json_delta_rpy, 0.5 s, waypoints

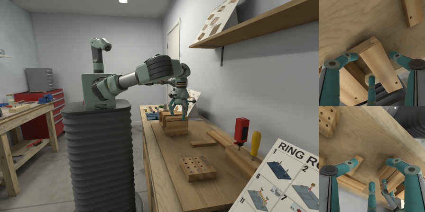R 452 -309 217, -1 0 -100, 10 100 0, 75, tips 0 -46 146, 40 23 147, -39 23 146. L 532 -163 144, -4 -5 -100, -15 -99 6, 80, tips 0 55 147, 39 -23 147, -39 -23 146. Base. Camera 32 -1079 462, 34 91 -22, 94 -35 -1

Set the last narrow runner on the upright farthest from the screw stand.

{"right": {"position": {"x": 133.5, "y": -44.6, "z": -113.9}, "rotation": {"roll": -0.2, "pitch": -0.6, "yaw": -3.9}, "thumb": {"thumb_x": 0.0, "thumb_y": -0.4, "thumb_z": -0.3}, "index": {"index_x": 0.4, "index_y": 0.5, "index_z": 0.0}, "middle": {"middle_x": -0.4, "middle_y": 0.4, "middle_z": 0.0}}, "left": {"position": {"x": 1.1, "y": 1.8, "z": 39.9}, "rotation": {"roll": -0.4, "pitch": 0.1, "yaw": -0.1}, "grip": 0.54, "thumb": {"thumb_x": 0.0, "thumb_y": -8.0, "thumb_z": 0.0}, "index": {"index_x": 1.1, "index_y": -1.0, "index_z": -0.2}, "middle": {"middle_x": -1.0, "middle_y": -0.7, "middle_z": 0.0}}, "base": {"forward": -0.1, "left": 0.1, "turn_left": 0.0}}
